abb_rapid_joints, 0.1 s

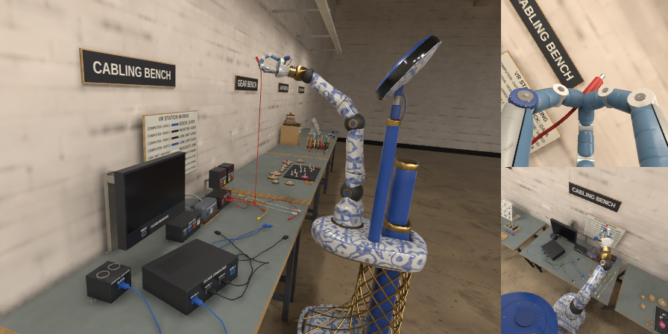R joints 23 -1 14 57 58 36 14, 566 55 830, 91 37 18, 24 -83 50, 0, tips 0 -9 134, 5 3 131, -7 6 135. Torso joints 529. Base. Camera 106 1548 702, 29 -92 -24, -95 -32 6
MoveAbsJ [22.8,-1.0,14.2,57.5,58.2,36.5,13.8], vmax, fine, tool0;
g_MoveTo 0.0;
Set_thumb [0.0,-8.9,133.9];
Set_index [4.7,2.7,131.0];
Set_middle [-7.0,6.2,134.8];
Set_torso [529.2];
Set_base [0.0,0.0,0.0];

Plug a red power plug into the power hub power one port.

g_MoveTo 13.6;
Set_thumb [0.0,9.1,118.8];
Set_index [-14.3,-8.3,112.8];
Set_middle [16.0,-8.8,110.7];
Set_base [0.0,-0.2,0.0];
